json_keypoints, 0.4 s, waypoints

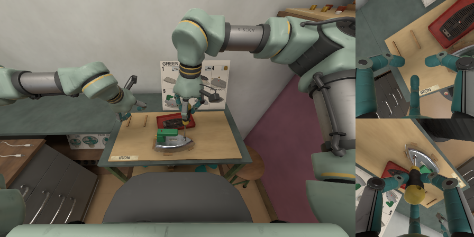R 419 -34 249, 0 0 -100, -25 97 0, 26, tips 0 -21 146, 17 10 146, -20 11 146. L 486 197 196, 48 -2 -88, 1 -100 3, 40, tips 0 28 132, 24 -14 133, -24 -14 133. Base. Camera 105 1 561, 67 0 -75, 0 -100 0
{"right": {"points": [418.9, -34.0, 368.8, 424.8, -56.2, 248.7, 413.1, -11.3, 248.8], "thumb": [0.0, -20.8, 145.7], "index": [17.1, 9.6, 145.9], "middle": [-20.2, 11.3, 146.0]}, "left": {"points": [428.4, 199.9, 301.4, 486.7, 167.6, 197.3, 486.0, 227.4, 195.5], "thumb": [0.0, 28.1, 132.4], "index": [23.9, -13.9, 132.6], "middle": [-24.3, -13.8, 132.8]}, "base": [0.0, 0.0, 0.000]}

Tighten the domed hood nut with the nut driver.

{"right": {"points": [419.2, -33.9, 368.5, 418.6, -62.2, 248.5, 419.4, -5.1, 248.6], "thumb": [0.0, -26.6, 145.8], "index": [23.2, 13.3, 146.1], "middle": [-25.4, 14.7, 146.2]}, "left": {"points": [428.3, 199.9, 301.5, 486.6, 167.7, 197.4, 485.9, 227.1, 195.5], "thumb": [0.0, 27.7, 133.1], "index": [23.8, -14.1, 132.9], "middle": [-24.3, -13.4, 133.2]}, "base": [0.1, -0.2, 0.000]}
